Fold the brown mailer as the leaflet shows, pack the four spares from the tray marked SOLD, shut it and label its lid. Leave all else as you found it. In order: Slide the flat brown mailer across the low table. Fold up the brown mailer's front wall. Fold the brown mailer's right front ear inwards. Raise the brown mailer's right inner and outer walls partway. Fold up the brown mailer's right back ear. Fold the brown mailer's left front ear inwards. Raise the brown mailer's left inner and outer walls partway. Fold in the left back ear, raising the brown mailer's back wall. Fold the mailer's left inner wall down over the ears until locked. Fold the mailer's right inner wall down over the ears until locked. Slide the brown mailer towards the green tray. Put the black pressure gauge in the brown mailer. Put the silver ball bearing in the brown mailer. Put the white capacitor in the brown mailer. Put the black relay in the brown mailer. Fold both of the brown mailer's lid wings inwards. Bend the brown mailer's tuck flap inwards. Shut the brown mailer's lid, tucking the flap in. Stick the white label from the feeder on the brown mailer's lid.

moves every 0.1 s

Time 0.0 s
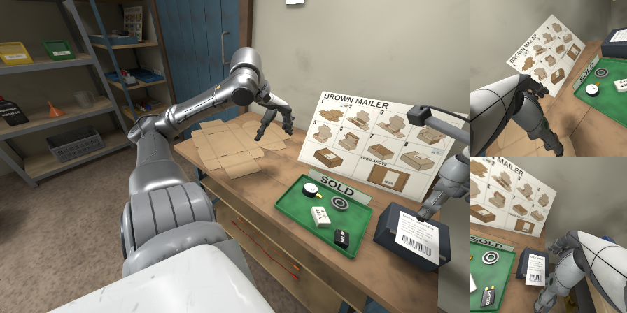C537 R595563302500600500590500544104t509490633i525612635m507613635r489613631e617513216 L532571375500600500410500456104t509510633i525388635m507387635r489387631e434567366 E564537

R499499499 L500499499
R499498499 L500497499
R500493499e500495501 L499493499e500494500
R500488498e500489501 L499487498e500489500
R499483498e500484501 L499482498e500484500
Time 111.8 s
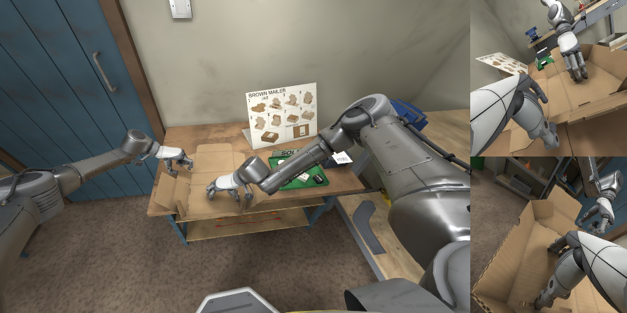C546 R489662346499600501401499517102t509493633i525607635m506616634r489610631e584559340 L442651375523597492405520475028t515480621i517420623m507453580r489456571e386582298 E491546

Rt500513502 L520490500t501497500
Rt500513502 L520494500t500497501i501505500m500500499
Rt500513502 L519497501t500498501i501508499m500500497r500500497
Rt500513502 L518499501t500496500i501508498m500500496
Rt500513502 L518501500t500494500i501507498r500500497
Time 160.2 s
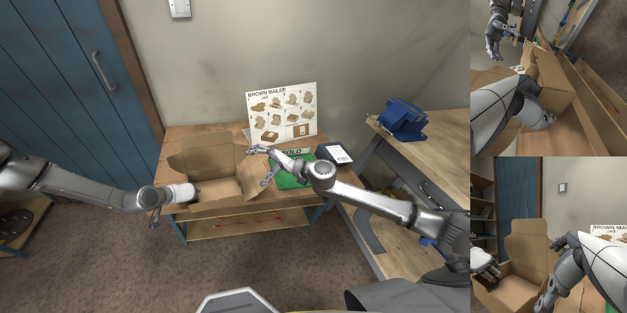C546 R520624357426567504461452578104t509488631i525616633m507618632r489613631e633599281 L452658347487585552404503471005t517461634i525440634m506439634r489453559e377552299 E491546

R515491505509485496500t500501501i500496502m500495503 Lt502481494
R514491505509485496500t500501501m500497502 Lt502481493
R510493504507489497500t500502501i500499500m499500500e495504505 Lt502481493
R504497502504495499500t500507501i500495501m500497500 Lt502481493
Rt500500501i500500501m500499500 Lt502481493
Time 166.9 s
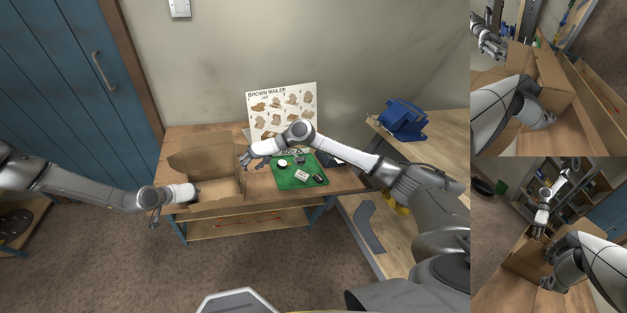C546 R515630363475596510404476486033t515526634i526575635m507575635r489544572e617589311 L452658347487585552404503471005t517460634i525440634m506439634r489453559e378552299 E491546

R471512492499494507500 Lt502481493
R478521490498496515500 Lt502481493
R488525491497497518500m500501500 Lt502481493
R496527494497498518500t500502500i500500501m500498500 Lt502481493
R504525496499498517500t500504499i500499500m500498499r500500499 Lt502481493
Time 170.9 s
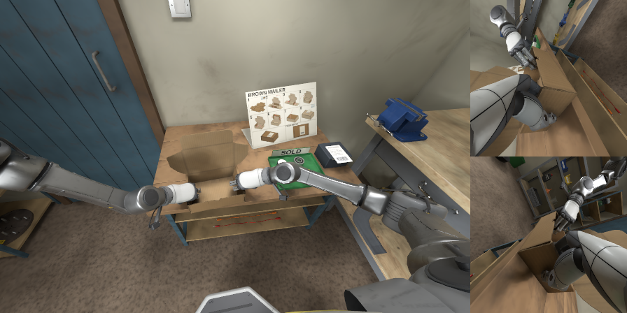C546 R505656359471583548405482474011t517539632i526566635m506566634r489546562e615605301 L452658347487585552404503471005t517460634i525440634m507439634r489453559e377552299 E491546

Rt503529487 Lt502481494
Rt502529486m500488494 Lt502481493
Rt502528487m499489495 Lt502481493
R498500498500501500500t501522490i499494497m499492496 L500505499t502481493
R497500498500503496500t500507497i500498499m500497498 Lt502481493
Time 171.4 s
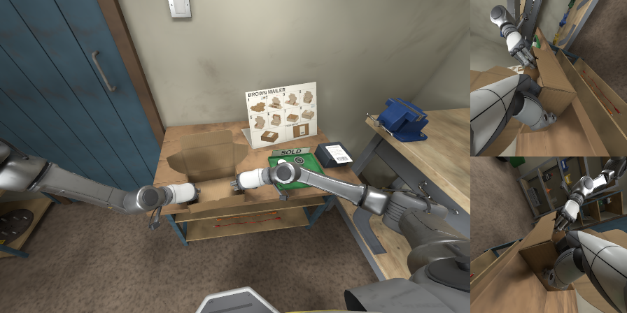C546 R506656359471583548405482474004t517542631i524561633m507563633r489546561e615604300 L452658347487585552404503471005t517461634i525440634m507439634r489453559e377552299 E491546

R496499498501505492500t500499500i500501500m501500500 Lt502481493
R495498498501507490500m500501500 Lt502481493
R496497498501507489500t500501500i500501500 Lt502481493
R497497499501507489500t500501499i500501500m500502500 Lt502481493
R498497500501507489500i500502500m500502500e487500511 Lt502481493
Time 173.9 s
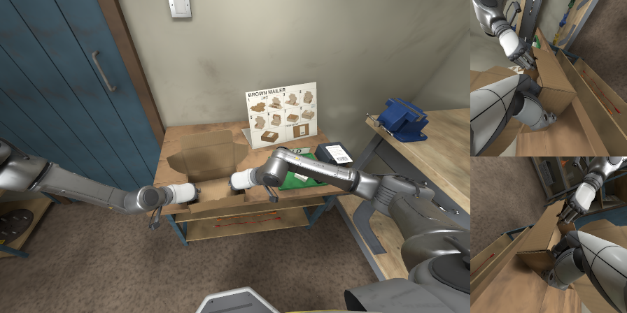C546 R505655358500585553401506489004t517539633i523558635m507559634r489543566e610599310 L452658347487585552404503471005t517460634i525440634m507439634r488453559e378552299 E491546

Rt503532484r500501497 Lt502482493
Rt503532484m498483491r500501497 Lt502482493
Rt503532484 Lt502481493
Rt503532485r500501498 Lt502481493
R500499500500499503500t502532485 Lt502481493
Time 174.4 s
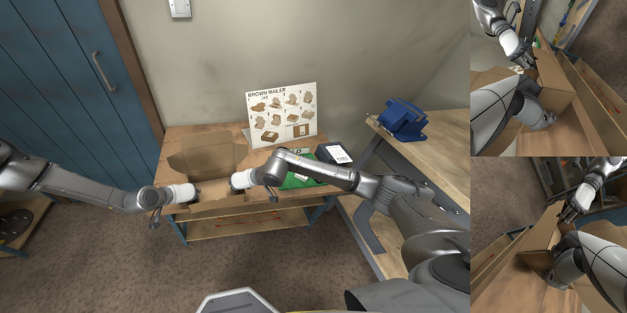C546 R505655358500585553401506489004t517539633i523558635m504559634r489544562e610599310 L452658347487585552404503471005t517460634i525440634m507439634r489453559e378552299 E491546

R501499500499496507500t502532485r500501499 Lt502482493
R502500499498494510500t502533485r500502499 Lt502482493
R502500500498494511500t502533484 Lt502482493
R502500500499494512500t501532484 Lt502481493
R502500500499494512500t501532484 Lt502481493
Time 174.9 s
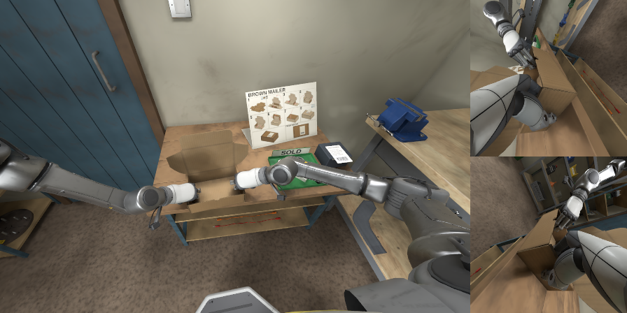C546 R505655358477584548404487477003t517539632i523558635m504560635r489547560e615597307 L452658346487585552404503471005t517460634i525440634m507439634r489453559e377552299 E491546

R501500501499496509500t501531485m501482490e503511488 Lt502481493
R500500500500498505500t500530486m501481489 Lt502481493
Rt500530486 Lt502481493
Rt500530486 Lt502481493
Rt499530486 Lt502481493
Rt499530486 Lt502481493
Rt499530486 Lt502481493
Rt497524490i499486494m499484491 L500504499t502482494m500505498
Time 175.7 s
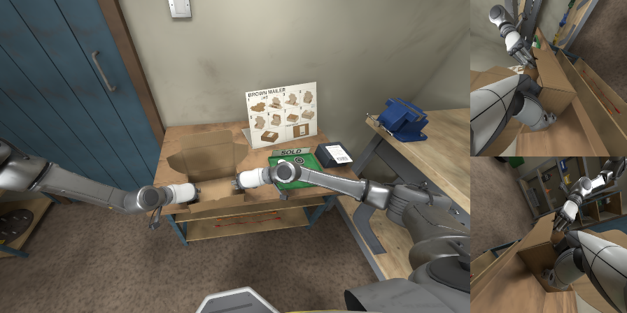C546 R506655359471583547405481474003t517540632i523559635m506560636r489547560e616600303 L452658347487585552404503471005t517460634i525440634m507439634r489453559e378552299 E491546

R499500500t496520492i500488495m499486492 L501501499t502482494
R501500501t496517494i500489496m500487493 L502500500t502482494
R503499502t495515494i499491496m502488493 L505500503t502482494e505502504
R507499504500501500500t494514495i499492497m501488494 L508500507500501499500t502483494e506503505
R512500507500502500500t494513495i499493497m500489494 L512500511500502499500t502483494e509505507
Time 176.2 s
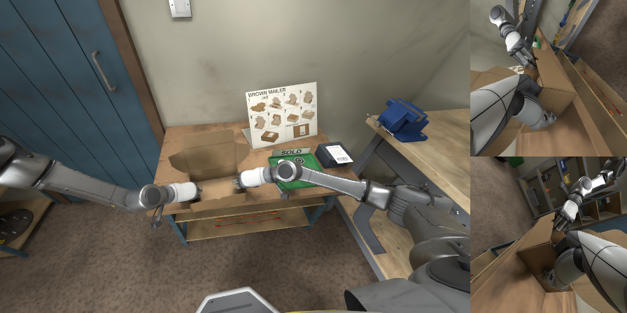C546 R507655360471583547405481475004t517539632i525558635m507560635r489547560e617600302 L454658348488585552404503472005t517460634i525439634m507439634r489453560e379552300 E491546

R515500510500503500500t494512496i499494498m499490495 L516500515500503499500t502483494
R518500512500503500500t494512497 L518500518500503500500t502483494
R519500513500503500500t494512497i498495498 L519500519500503500500t502483494
R520500513500503500500t494512496m500491495 L520500520500503499500t502483494
R519500513501503500500t493511496 L519500519500503499500t502483494
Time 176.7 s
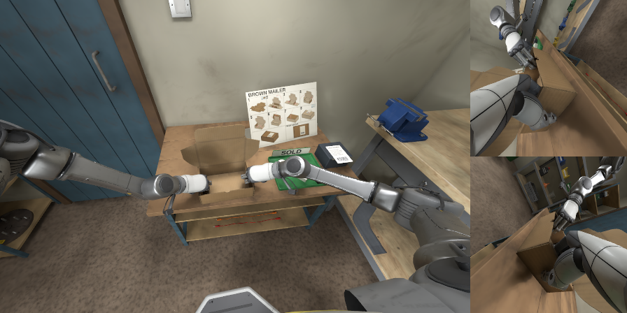C546 R517655367474583549404482480005t517538633i525559635m506560636r489547560e620600299 L463658358491585552403503477005t517460634i525439634m507439634r489453560e386554306 E491546

R516500511501503500500t493511496 L517500517t502483494
R513500509t493511497 L514501513500502500500t502483494
R509500506500501500500t493511497 L510501509t502483494
R505500503500501500500t493511497 L505500505500501499500t502483494
Rt493511496 Lt502483494e501505500
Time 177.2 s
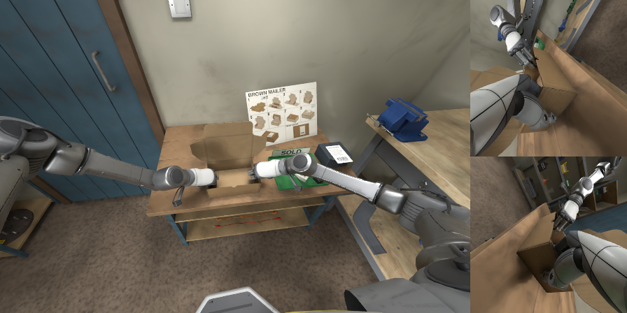C546 R524655372475583550403482483005t517538633i525559635m507560635r489547560e622600297 L470658364493585552402503480005t517460634i525439634m507439634r489453560e391556308 E491546

Rt496505498i500497499m499495498 Lt501491498i500501500m500503499
Rt500499500i500499500m500499500 Lt500501500i500501500m500501500
Ri500501500m500501500 Li500499500m500499500
Rt500499500 L500501499
Ri500501500m500501500 Lt500500499i500498500m500499500
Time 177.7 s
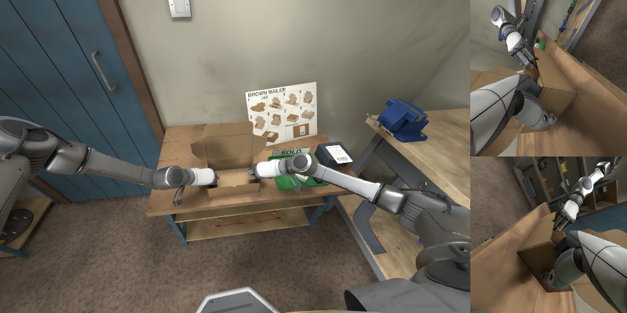C546 R524655372476583550403482483008t516537633i526560635m507561636r489547560e622600297 L470658365493585552402504480008t516463635i525439634m507438634r489453560e391556309 E491546

Rt500499500i500501500m500501500 Li500498500m500498500
Rt499495500i500506499m500505499 Lt499504499i500495500m500495500
Rt498491501i500511500m500511499r500498505 Lt499508500i500492501m500493501r500501502
Rt499493501i500509500m500508500r500497507 Lr501503508
Rt499497501r500497507 Lt499504500i501496501
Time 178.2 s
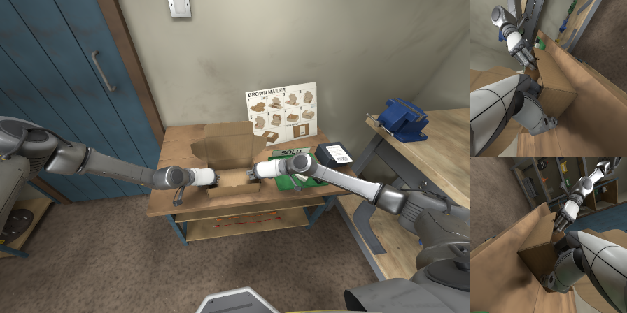C546 R524655372476583550403482483025t515529634i526570635m507571635r489545564e621600297 L470658365493585552402504480022t515469634i525431635m507431635r489454561e391556309 E491546

Rr500499506 Lt500501500r501502512
R499499500t500502500 Lt500499500r500501511
R498495500497501498500t500500499i500502500m499502500r500500503 L499496500497500499500t500501500i500498500m500497500r500500511
R498488501492503493500t500499500 L499486501492501497500r499499509
R499481501489504491500t500497500i500504500m500503499 L498477501489502495500t499503500i500496500m500496500r499499506
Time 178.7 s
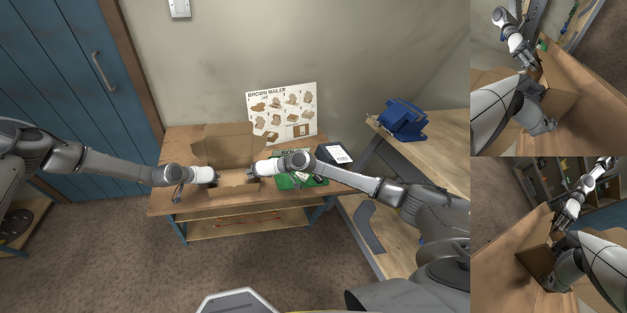C546 R523653372480587546402485486027t515529634i526572635m507573636r489543571e621594302 L470655365495588548402505481026t515471634i526428635m507428635r489457576e389555307 E491546

R499474500487503492500t499495500i500505500m500505499 L497472499488502495500t499505500i500495500m500495500r500500498
R501471497485501495500m500504500 L497470497487501495500r500500495
R504469497483500498500 L497468497485501495500r500500494
R508472497484502500500t500498500i500502500m500502500 L491470496485500495500t500502500i500498500m499498500r500500497
R513476496487506501500t499495500i500505500m500505500 L480471496488497494500t499505500i500495500m499495500
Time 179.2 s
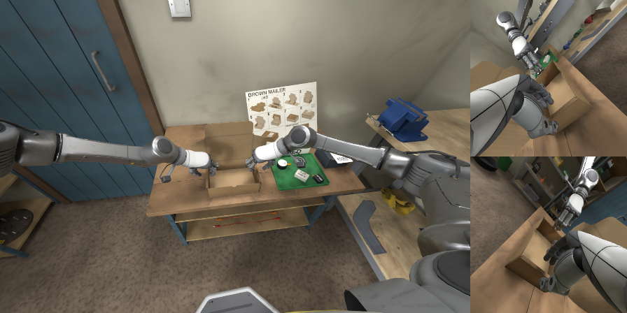C546 R526639370489597521401490493037t514524634i526577635m507577635r489543571e621579312 L468640363505597524402510481036t514475634i526423635m507423635r489457572e382549302 E491546

R517480494490511501500t499492500i500508500m500508500 L469473494491494493500m500495500
R520484492492514501500i500507500m500507500 L460477492494492492500
R522486492494515500500 L456480492496491492500
R524488493494516500500 L454481492496490492500
R525488493494516501500 L454481493496490492500
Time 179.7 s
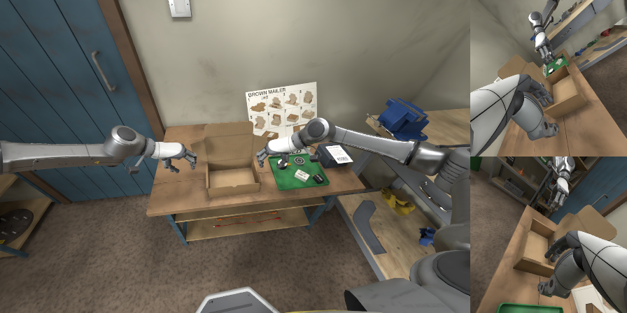C546 R538631366491599508403490521053t513516634i526585635m507586635r489543571e631569306 L448627359516598514409521465046t514480634i526418635m507418635r489457572e365547285 E491546

R525488493494516501500 L455482493496491493500
R519491494495512500500 L465486494497493495500
R509495497 L483494497498496497500
R502499499499501500500 L496499499
hold
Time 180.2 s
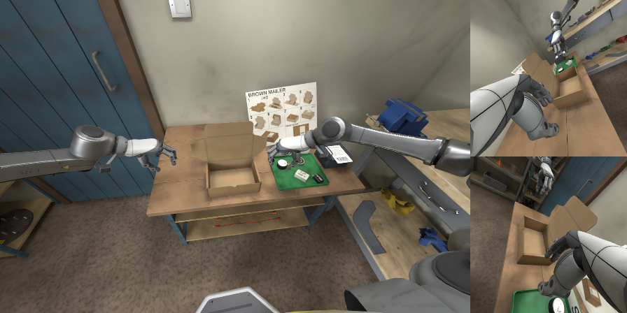C546 R546627364492600503408491538053t513516634i526585635m507586635r489543571e636563300 L434621357523597512415526455046t514480634i526418635m507418635r489457572e358547274 E491546

hold
hold
hold
R499498498 L499500498
hold
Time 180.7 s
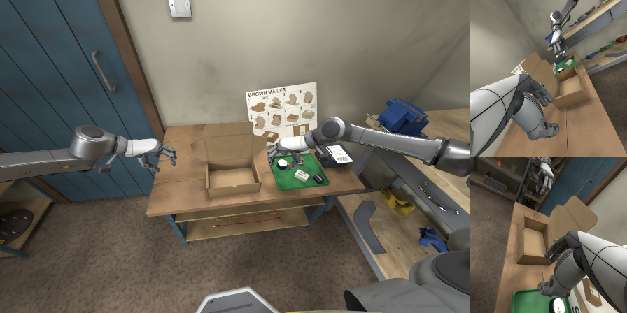C546 R545627364492600502408491538053t513516634i526585635m507586635r489543571e636563300 L434621356523597512415526455046t514480634i526418635m507418635r489457572e358547274 E491546

hold
hold
Re499495503
Re498483507
Re498474508
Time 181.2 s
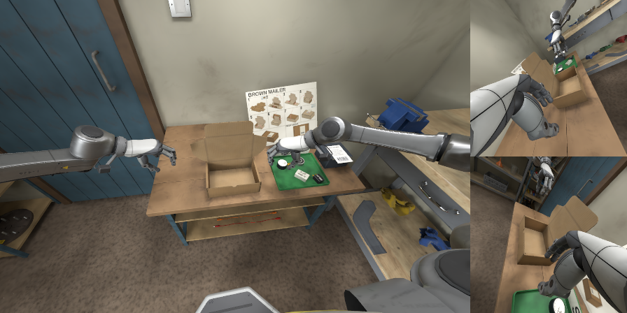C546 R545627364492600502408491537053t513516634i526585635m507586635r489543571e636559301 L434621356523597512415526455046t514480634i526418635m507418635r489457572e358547274 E491546

Re495473511
Re495474509 Le500503502
Re495477508
Re494478508
Re494479508
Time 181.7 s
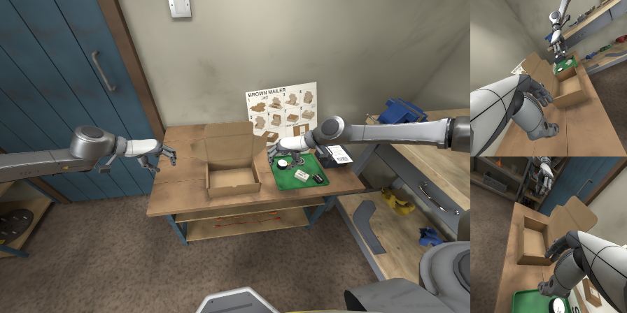C546 R545627364492600502408491538053t513516634i526586635m507586635r489543571e634545306 L434622356523597512415526455046t514480634i526418635m507418635r489457572e358547274 E491546

Re493481508
Re492484508
Re493484507
Re491485508
Re492486507 L500499499
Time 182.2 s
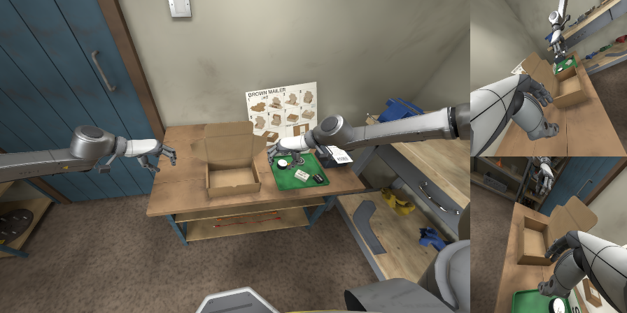C546 R545627364492600502408491537053t513516634i526586635m507586635r489543571e630534309 L434621356523597512415526455046t514480634i526418635m507418635r489457572e358547274 E491546

Re493488506
Re494490505
Re492490506
Re492490506
Re495492504
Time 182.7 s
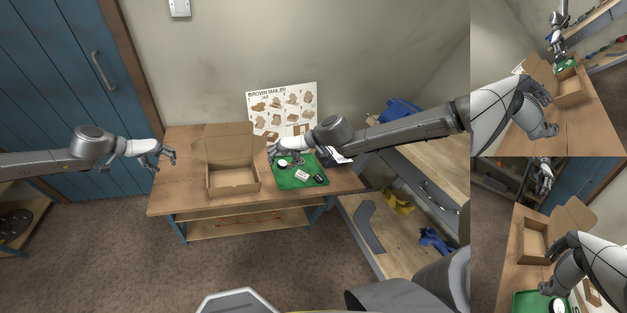C546 R545627364492600502408491537053t513516634i526586635m507586635r489543571e627528311 L434621356523597512415526455046t514480634i526418635m507418635r489457572e358547273 E491546

Re495493504
Re493493505
R502501502500506500500t499497500i500503500m500503500
R505505509500518499500t499494500i500506500m500506500
R507508514499526499500
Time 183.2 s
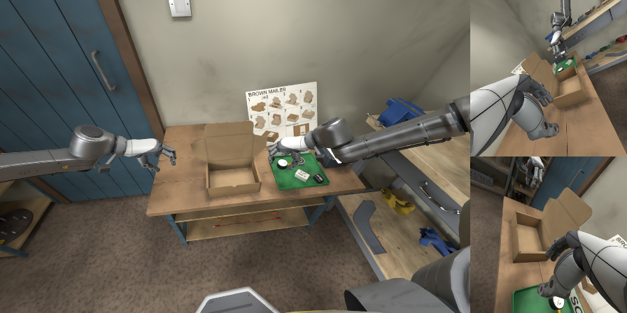C546 R547629367493600503416492553061t512513634i526590635m507590635r489543571e627527311 L434621356523597512415526455046t514480634i526418635m507418635r489457572e358547274 E491546

R508508515499528499500
R507507515499528499500e506520499
R507507516499528499500e501521503
R507508515499528500500e496518507
R507508516500528500500
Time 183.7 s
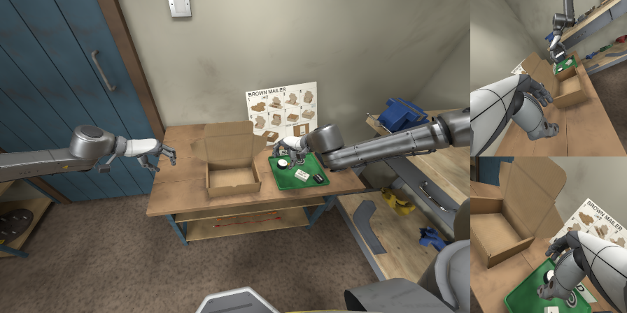C546 R551634376495600502454496589064t512511634i526591635m507591635r489543571e629536311 L434621356523597512415526455046t514480634i526418635m507418635r489457572e358547274 E491546

R507507516500528499500
R507507516499528499500
R507507516499528499500
R507507516500528499500
R507508516500529499500e479508520
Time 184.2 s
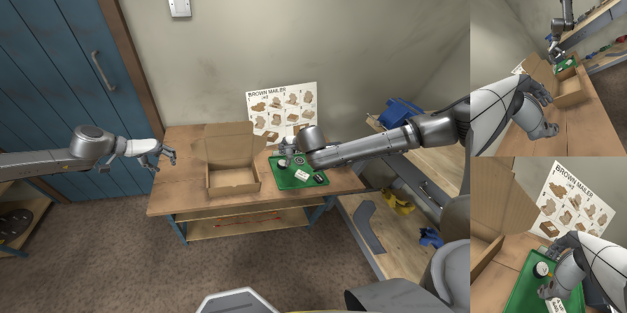C546 R555638384498600501505499600065t512511634i526591635m507592635r489543571e623542318 L434621356523597512415526455046t514480634i526418635m507418635r489457572e358547274 E491546

R507508517499529499500e476509521
R506507517499528498500e476509521
R507507516499528498500
R506505513500522499500
hold
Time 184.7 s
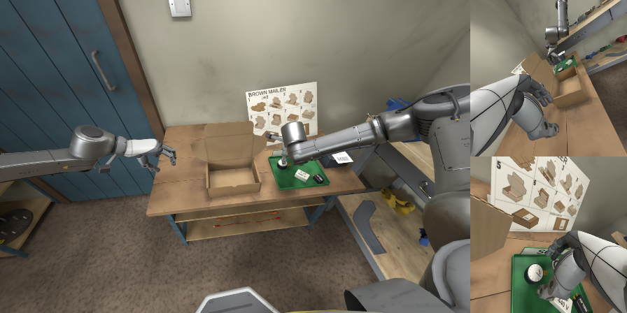C546 R559643392499600499549501587065t512511634i526591635m507592635r489543571e612547326 L434621356523597512415526455046t514480634i526418635m507418635r489457572e358547273 E491546

R500498501501503499500
hold
R500499500
R500509501500502500500
R500525503500507500500
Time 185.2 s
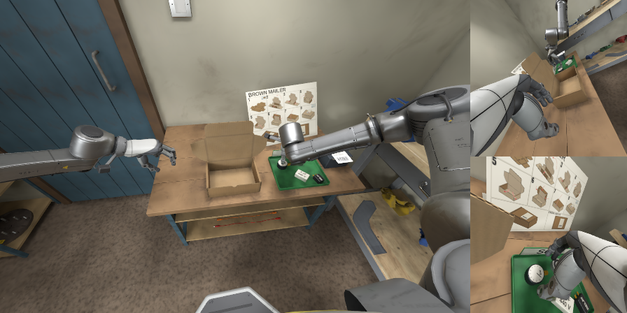C546 R559646393500600499552501585065t512511634i526591635m507592635r489543571e611548328 L434621356523597512415526455046t514480634i526418635m507418635r489457572e358547274 E491546

R500532503500508500500e485523508
R500529501e486520507
R500522499e492516503
R501516499e494513502
R500509499
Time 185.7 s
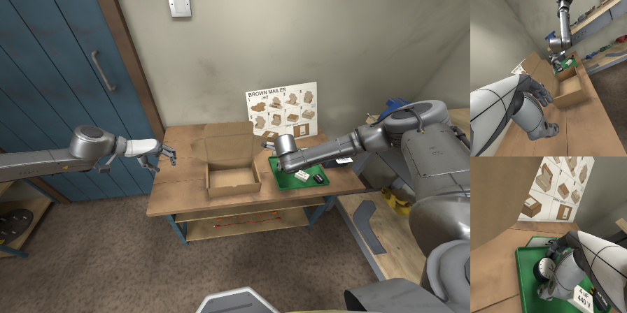C546 R559659394500600499557501582065t512511634i526591635m507592635r489543571e605558330 L434621356523597512415526455046t514480634i526418635m507418635r489457572e358547273 E491546

R500503499
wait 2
Rt501505500i500496500m500497500
Rt501507500i500494500m500495500
hold
Rt501504500i500495500m500495500
